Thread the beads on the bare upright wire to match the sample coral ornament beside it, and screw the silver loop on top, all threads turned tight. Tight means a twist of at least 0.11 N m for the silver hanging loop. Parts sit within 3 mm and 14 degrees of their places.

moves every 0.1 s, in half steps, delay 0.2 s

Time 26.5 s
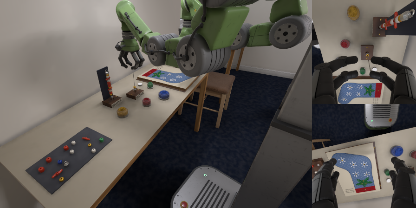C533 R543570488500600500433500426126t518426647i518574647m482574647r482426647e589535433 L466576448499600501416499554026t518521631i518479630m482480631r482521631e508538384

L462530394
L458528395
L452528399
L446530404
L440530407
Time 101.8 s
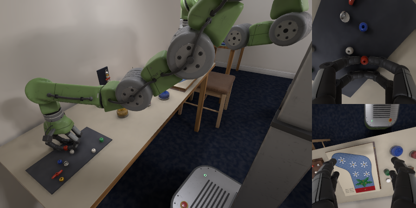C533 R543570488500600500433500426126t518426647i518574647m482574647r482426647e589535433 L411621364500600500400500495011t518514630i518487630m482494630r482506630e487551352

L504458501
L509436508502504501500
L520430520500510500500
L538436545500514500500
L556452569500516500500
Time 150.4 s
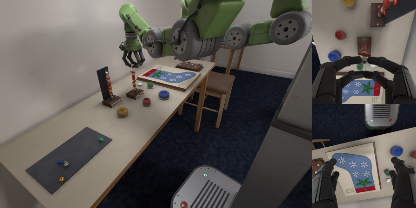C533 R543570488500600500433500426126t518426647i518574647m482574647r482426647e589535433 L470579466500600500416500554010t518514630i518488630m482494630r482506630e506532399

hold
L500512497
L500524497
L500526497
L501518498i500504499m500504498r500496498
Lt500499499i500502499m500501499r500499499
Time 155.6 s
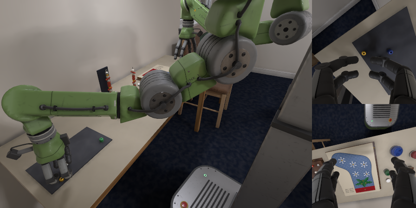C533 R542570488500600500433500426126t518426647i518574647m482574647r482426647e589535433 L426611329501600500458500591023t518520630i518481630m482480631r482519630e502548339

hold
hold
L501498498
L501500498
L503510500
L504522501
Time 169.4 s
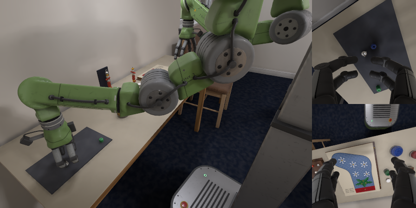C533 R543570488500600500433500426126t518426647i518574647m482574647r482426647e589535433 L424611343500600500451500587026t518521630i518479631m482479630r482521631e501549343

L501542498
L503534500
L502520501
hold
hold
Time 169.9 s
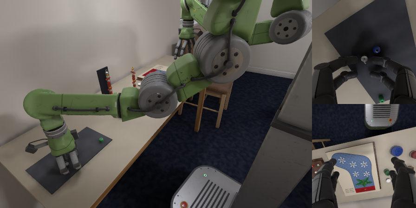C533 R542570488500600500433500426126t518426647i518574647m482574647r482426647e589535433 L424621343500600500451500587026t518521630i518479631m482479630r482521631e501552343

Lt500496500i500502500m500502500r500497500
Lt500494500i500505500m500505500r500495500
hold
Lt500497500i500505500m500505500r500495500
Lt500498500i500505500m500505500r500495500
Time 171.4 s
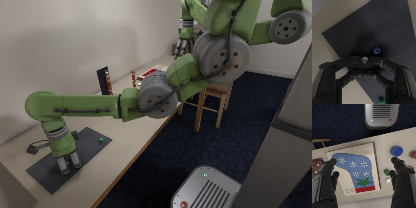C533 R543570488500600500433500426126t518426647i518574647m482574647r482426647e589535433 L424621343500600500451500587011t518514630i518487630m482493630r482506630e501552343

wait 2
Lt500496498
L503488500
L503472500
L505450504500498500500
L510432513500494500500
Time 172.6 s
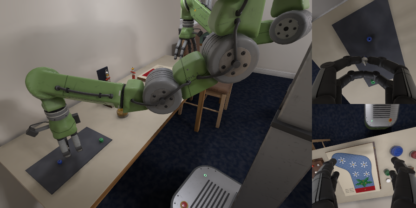C533 R543570488500600500433500426126t518426647i518574647m482574647r482426647e589535433 L429605353499600500445499584010t518514630i518488630m482494630r482506630e507549347

L546476600501490498500
L547474598501490498500
L547474598501490498500
L546474600501490498500
L545476599501490498500
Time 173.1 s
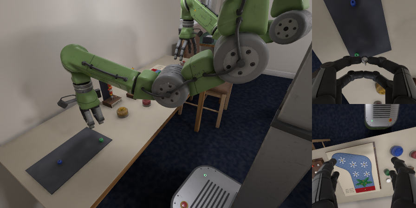C533 R543570488500600500433500426126t518426647i518574647m482574647r482426647e589535433 L439599376500600499439500579010t518514630i518488630m482494630r482506630e512549352

L546476597503490500500
L547474598503488500500
L546474597501488498500
L543472597501490498500
L542470599500490500500
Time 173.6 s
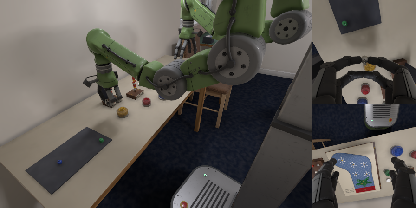C533 R543570488500600500433500426126t518426647i518574647m482574647r482426647e589535433 L452592405500600500431500572010t518514630i518488630m482494630r482506630e513547362

L539468599502490501500
L536466599503490500500
L533464600501490498500
L529460598501490498500
L526456599502490501500
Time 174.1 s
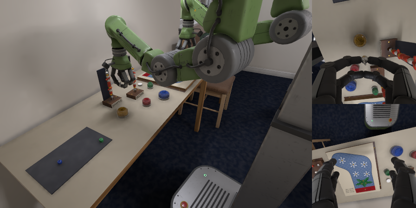C533 R543570488500600500433500426126t518426647i518574647m482574647r482426647e589535433 L462586428500600500425500566010t518514630i518488630m482494630r482506630e511544373

L522456598502490501500
L520462593503490500500
L518474584503490500500
L515488568503490500500
L511500546503492500500
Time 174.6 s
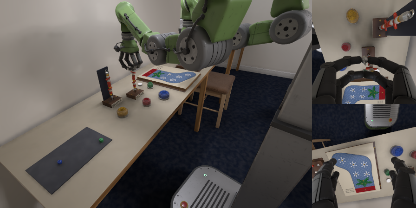C533 R543570489500600500433500426126t518426647i518574647m482574647r482426647e589535433 L468576454500600499419500559010t518514630i518488630m482494630r482506630e507534391

L506508524
L503508508
L500504500
L500500497
hold
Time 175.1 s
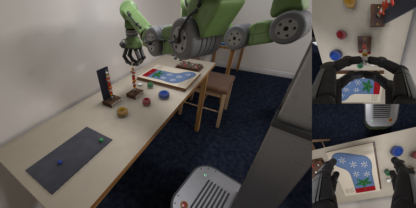C533 R543570489500600500433500426126t518426647i518574647m482574647r482426647e589535433 L470576466500600500416500554010t518514630i518488630m482494630r482506630e506530400

hold
hold
hold
L500498494
hold
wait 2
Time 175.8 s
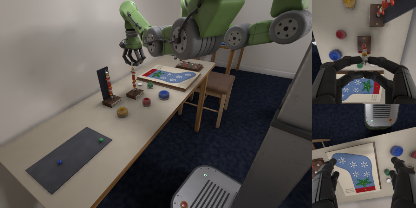C533 R543570489500600500433500426126t518426647i518574647m482574647r482426647e589535433 L470576466500600501416500554010t518514630i518488630m482494630r482506630e506531399

L500504497
L500508497
L500510497
L501508498
L503508497
L503506497
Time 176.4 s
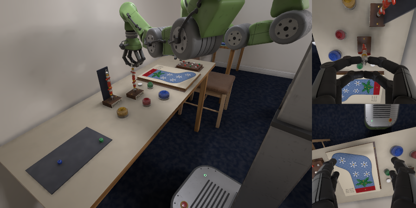C533 R543570489500600500433500426126t518426647i518574647m482574647r482426647e589535433 L470578466500600500416500555010t518514630i518488630m482494630r482506630e506532399

L501504496
hold
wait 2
L502500494500516500500t500495498i500507497m500506497r500494497
L504500493500536500500t500494497m500507496r500493496
L506500490500560500500i500508496
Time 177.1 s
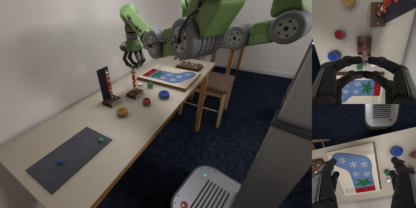C533 R543570489500600500433500426126t518426647i518574647m482574647r482426647e589535433 L470579466500600500416500555009t518514630i518488630m482494630r482506630e506532399

L509498487500578500500
L507500482500594500500
R500498497 L506500481500604500500
L501498480500610500500
L498498480500610500500
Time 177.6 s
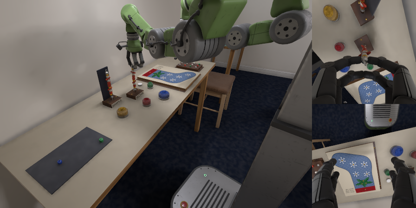C533 R543570489500600500433500426126t518426647i518574647m482574647r482426647e589535433 L472579464500600500459500591009t518513630i518488630m482494630r482505630e508532397

L496498480500610500500
L493500481500610500500
L489500482500610500500
L486498485500608500500
L486498488500602500500
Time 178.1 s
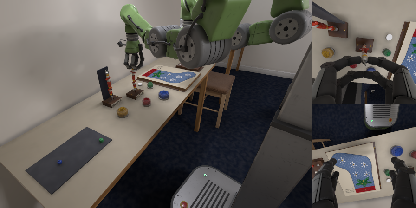C533 R543570489500600500433500426126t518426647i518574647m482574647r482426647e589535433 L471579459500600500561500579009t518513630i518488630m482494630r482505630e509529392

L487500491500590500500t500496498i500506497m500505497r500494497
L488500495500570500500t500499499i500502499m500502499r500498499
L493498496500548500500t500501500i500499500m500499500r500501500
L500498497500510500500t500501500i500499500
L507500498500474500500t500501500i500498500m500498500r500502500
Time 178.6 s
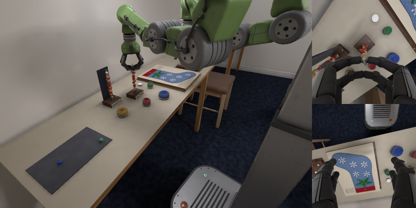C533 R543570489500600500433500426126t518426647i518574647m482574647r482426647e589535433 L468579458500600500599500513010t518514630i518488630m482493630r482506630e508525392

L510500501500442500500t500502500i500498500m500498500r500502500
L513500503500420500500t500506500i500494500m500493500r500507500
L515496507500402500500t500506500i500493500m500490500r500511500
L516498509500390500500t500503500i500496500m500491500
L514498512500382500500t500499500
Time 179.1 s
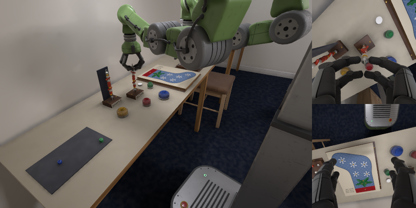C533 R543570489500600500433500426126t518426647i518574647m482574647r482426647e589535433 L469579458500600500586500551020t518519630i518483630m482488630r482511630e508528392

L510498513502380501500
L504498514502382501500r500502500
L503498515500382500500
L497498516500382500500
L494498516500382500500
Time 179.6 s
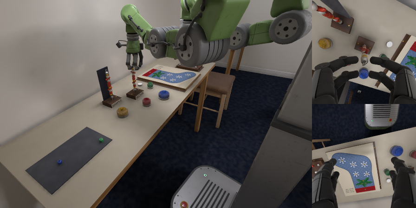C533 R543570489500600500433500426126t518426647i518574647m482574647r482426647e589535433 L472579462500600500499500600023t518519630i518481630m482481630r482519630e508531396

L490500512502380501500
L487498510502380501500
L485498505502382501500
L485498503501382498500
L484500500501382498500
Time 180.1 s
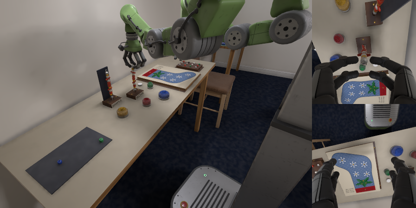C533 R543570489500600500433500426126t518426647i518574647m482574647r482426647e589535433 L469579466500600500412500547023t518519630i518481630m482481630r482520630e506532400

L483498496500382500500
L484498491500382500500
L485498487500380500500
L487498484500382500500
L490498484500382500500
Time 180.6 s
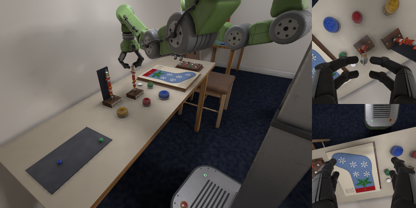C533 R543570489500600500433500426126t518426647i518574647m482574647r482426647e589535433 L465579466500600500410500456023t518519630i518481630m482481630r482520630e503533401

L493498481500382500500
L497498479500382500500
L501498480500382500500
L506498481500382500500
L508500481500382500500
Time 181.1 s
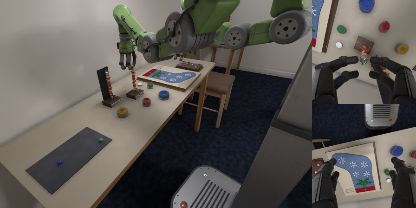C533 R543570489500600500433500426126t518426647i518574647m482574647r482426647e589535433 L463579462500600500506500400023t518519630i518481630m482481630r482520630e502537398

L513500482500384500500t500497500i500502500m500502500r500498500
L512498486500398500500t500495500i500505500m500504500r500496500
L512498489500416500500r500496500
L511498493500438500500t500497500i500505500m500504500r500496500
L507498495500458500500t500497500i500505500m500504500r500496500
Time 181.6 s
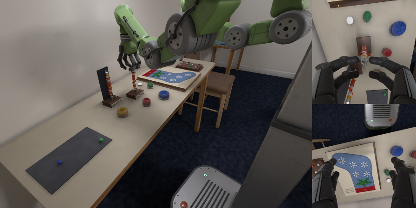C533 R543570489500600500433500426126t518426647i518574647m482574647r482426647e589535433 L465579458500600500587500450016t518516630i518483630m482483630r482517630e504542396

L503498497500478500500t500502500i500505500m500504500r500496500
L503498497i500499500m500504500r500496500
Lm500504501r500496501
Lm500504501r500496501
Lm500505500r500495500
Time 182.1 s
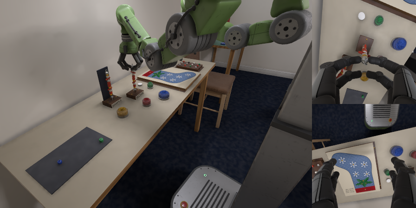C533 R543570489500600500433500426126t518426647i518574647m482574647r482426647e589535433 L466579458500600500597500475013t518516631i518487631m482488630r482512630e505542395

Lm500505500r500495500
Lt500497500i500502499m500502499r500498499
Lt500495499i500506498m500504497r500496497
Lt500493497i500509496m500507495r500493495
Li500509496m500508495r500492495
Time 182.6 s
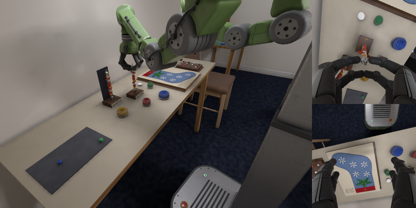C533 R543570489500600500433500426126t518426647i518574647m482574647r482426647e589535433 L466579458500600500597500474014t518515630i518485630m482494631r482507631e505542395

L498498499500512500500t500493496i500511494m500510494r500490494
L496498499500530500500t500493496i500512494
L494498500500552500500t500492496i500513494m500511493r500488493
L492498503500574500500t500491496m500512493
L489498507500592500500t500492496
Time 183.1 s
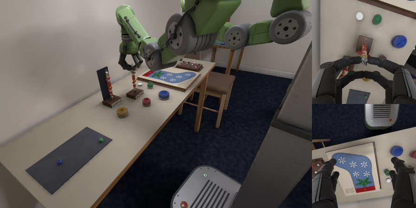C533 R543570489500600500433500426126t518426647i518574647m482574647r482426647e589535433 L466579458500600500594500465009t518513630i518488630m482495630r482506630e504542396

L489498509500606500500
L492498512500614500500
L495498515500616500500
L500498516500616500500
L503498515500616500500
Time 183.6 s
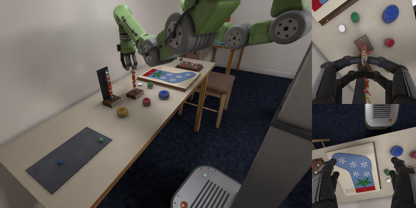C533 R543570489500600500433500426126t518426647i518574647m482574647r482426647e589535433 L463579460500600500537500407009t518512630i518488630m482495630r482506630e503538398

L507498514502616501500
L509498511502616501500
L513498509500616500500
L515498507500616500500
L517498504500616500500
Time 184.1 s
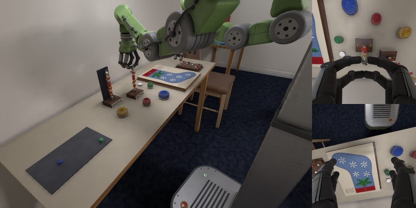C533 R543570489500600500433500426126t518426647i518574647m482574647r482426647e589535433 L464579465500600500439500421009t518512630i518488630m482495630r482506630e503534400

L517498501500616500500
L518498497500616500500
L518498494500614500500
L516498490500616500500
L515498486500616500500
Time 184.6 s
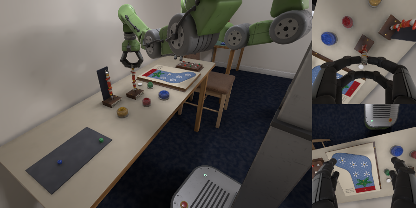C533 R543570489500600500433500426126t518426647i518574647m482574647r482426647e589535433 L468579467500600500403500523008t518512630i518488630m482495630r482506630e506532400

L511498484500616500500
L510498482500616500500
L507498480500616500500
L503498479500616500500
L498498480498616499500
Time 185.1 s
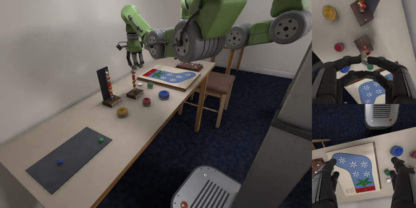C533 R543570489500600500433500426126t518426647i518574647m482574647r482426647e589535433 L472579463499600500470500595008t518512630i518488630m482495630r482506630e508532396

L496498480500616500500
L492498482500616500500
L489498482500616500500
L488498487500610500500
L488498490500600500500m500511493r500489493
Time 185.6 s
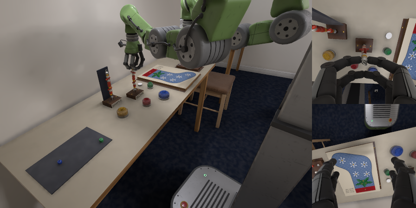C533 R543570488500600500433500426126t518426647i518574647m482574647r482426647e589535433 L471579459500600500567500574008t518512630i518488630m482495630r482506630e509529392

L488498492500582500500t500496498i500506497m500506497r500494497
L491498495500564500500t500501500i500501500m500501500r500499500
L497498497500528500500i500499500m500499500r500501500
L503498497500490500500t500501500i500499500m500498500r500502500
L508500499500454500500t500502499i500498499m500498499r500502499e502500501
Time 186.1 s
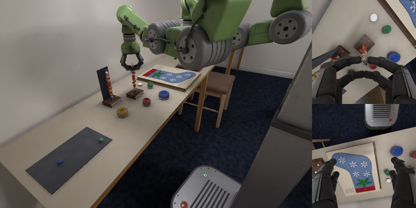C533 R543570489500600500433500426126t518426647i518574647m482574647r482426647e589535433 L468579458500600500600500509011t518514631i518487631m482494631r482507631e508526392

L513500500500428500500t500503499i500497499m500497499r500503499
L515498505500408500500t500508500i500492499m500488500r500511500
L515498507500394500500t500505500i500493500
L512498510500384500500t500501501i500497501
L510500513500382500500t500499500
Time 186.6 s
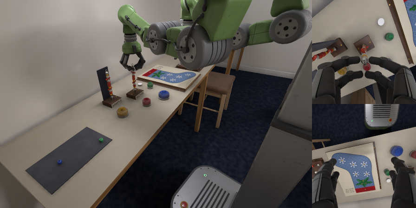C533 R543570488500600500433500426126t518426647i518574647m482574647r482426647e589535433 L470579459500600500579500561022t518520630i518482630m482486630r482514630e509528393

L507498516502382501500t500499500i500501500
L503498515500382500500
L500498516500382500500
L495498515500380500500
L492498512502382501500
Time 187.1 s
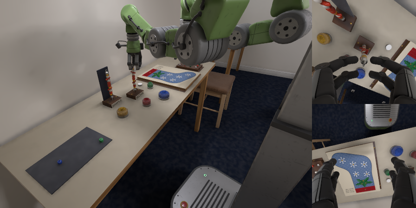C533 R543570489500600500433500426126t518426647i518574647m482574647r482426647e589535433 L472579463500600500486500599024t518520630i518480631m482481630r482519630e508531397

L489498509502382501500
L488498508500382500500
L485498505500382500500
L483498501500382500500
L481498497500382500500
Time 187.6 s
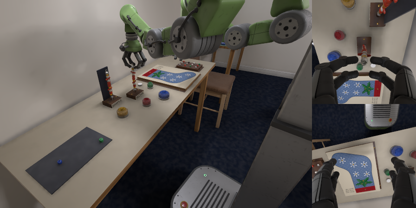C533 R543570489500600500433500426126t518426647i518574647m482574647r482426647e589535433 L469579466500600500407500536024t518520630i518480630m482481630r482519630e505532400

L482498493500380500500
L484498489502380501500
L486498485502382501500
L489500482500382500500
L493498481500382500500
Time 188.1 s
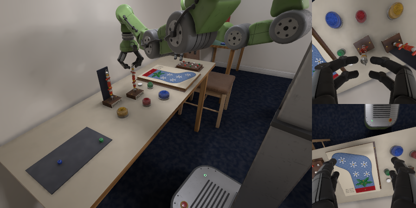C533 R543570489500600500433500426126t518426647i518574647m482574647r482426647e589535433 L465579466500600500417500444024t518520630i518480630m482481630r482519630e503533401

L496498480500382500500
L501498480500382500500
L504500480500382500500
L507500480500382500500
L510498482500382500500t500499500
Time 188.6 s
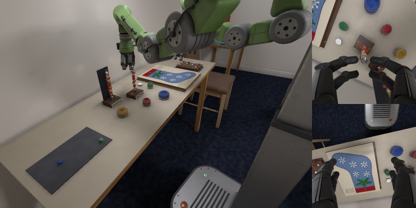C533 R543570489500600500433500426126t518426647i518574647m482574647r482426647e589535433 L463579461500600500519500402024t518520630i518480630m482481630r482519630e503538398

L512498486500390500500t500495500i500505500m500505500r500495500
L512498489500406500500t500495500
L511498491500430500500t500496500i500505500
L508498494500452500500t500497500i500505500m500505500r500495500
L505498497500472500500t500502500i500505500m500505500r500495500
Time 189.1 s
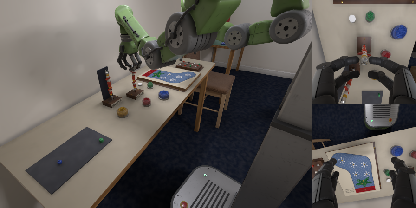C533 R543570489500600500433500426126t518426647i518574647m482574647r482426647e589535433 L465579458500600500591500458015t518515631i518484630m482485630r482515630e504541396

Li500501500m500505500r500495500
Li500499500m500505500r500495500
Lm500505500r500495500
Lm500505500r500495500
Lt500497499i500503498m500502499r500498499
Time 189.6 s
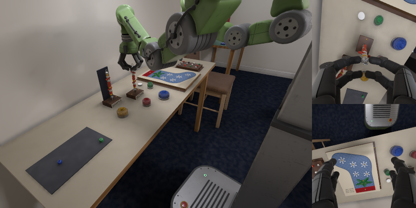C533 R543570489500600500433500426126t518426647i518574647m482574647r482426647e589535433 L466579458500600500597500474015t518517631i518486631m482491630r482509630e505542396

Lt500493498i500509496m500506496r500494496
Lt500490496i500513493m500510493r500490493
L500498497500504500500i500513493m500511493r500489493
L498498499500520500500t500492496i500513493m500511493r500489493
L496498499500540500500t500492496
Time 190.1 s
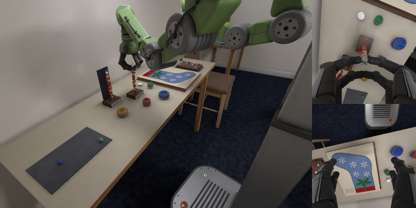C533 R543570489500600500433500426126t518426647i518574647m482574647r482426647e589535433 L466579458500600500597500474010t518514630i518488630m482494630r482506630e505542396

L493498502500564500500
L490498505500584500500
L491498508500600500500
L491498511502610501500
L494498513502614501500
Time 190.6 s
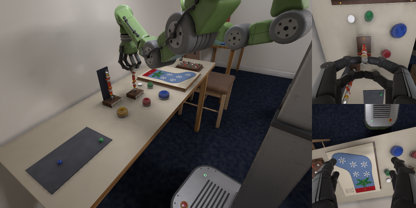C533 R543570489500600500433500426126t518426647i518574647m482574647r482426647e589535433 L464579459500600499577500436009t518513630i518488630m482494629r482506630e504540396

L497498513500616500500
L501498514500616500500
L504498514500616500500
L508498512500616500500
L511498512500616500500
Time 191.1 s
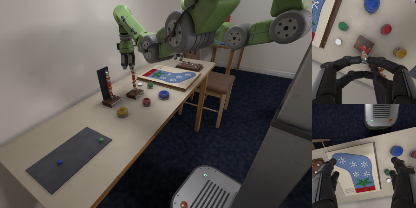C533 R543570489500600500433500426126t518426647i518574647m482574647r482426647e589535433 L463579463500600500476500403009t518513630i518488630m482494629r482506630e502535400

L513498509501616498500
L516498506501616498500
L517498501500616500500
L517498499500616500500
L518498494500616500500
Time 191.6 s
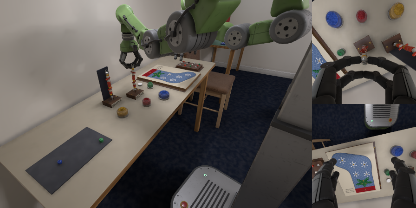C533 R543570489500600500433500426126t518426647i518574647m482574647r482426647e589535433 L466579466500600500404500472009t518513630i518488630m482494629r482506630e504532401

L518498492502616501500
L515498489501616498500
L513498485500616500500
L510498482500616500500
L508498481500616500500
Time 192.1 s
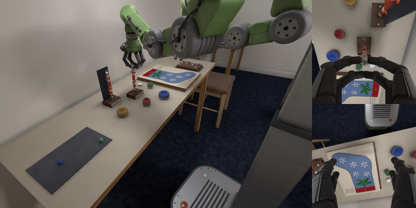C533 R543570489500600500433500426126t518426647i518574647m482574647r482426647e589535433 L471579465500600500427500568009t518513630i518488630m482494629r482506630e507532398

L504498480500616500500
L501498480500616500500
L497498479500616500500
L493498481500616500500
L490498484500616500500
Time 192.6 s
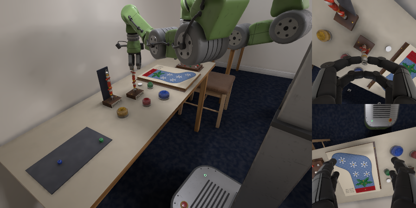C533 R543570489500600500433500426126t518426647i518574647m482574647r482426647e589535433 L472579462500600500511500599009t518513630i518488630m482494629r482506630e509531395

L489498485500614500500
L486498488500604500500
L487498491500592500500t500494497i500509496m500508496r500492496
L490498494500572500500t500498499i500503499m500503499r500497499
L494498495500548500500t500501500i500499500m500499500r500501500
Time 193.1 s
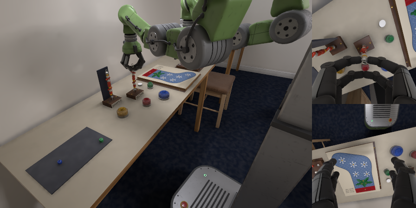C533 R543570488500600500433500426126t518426647i518574647m482574647r482426647e589535433 L469579458500600500590500544009t518513630i518488630m482494629r482506630e508527392

L500500497500508500500
L506500500500472500500t500502499i500499499m500498499r500502499
L510500501500440500500t500502499i500498499m500498499r500503499
L514498502500418500500t500506500i500494500m500492500r500508500
L515498505500400500500i500493500m500489501r500511501
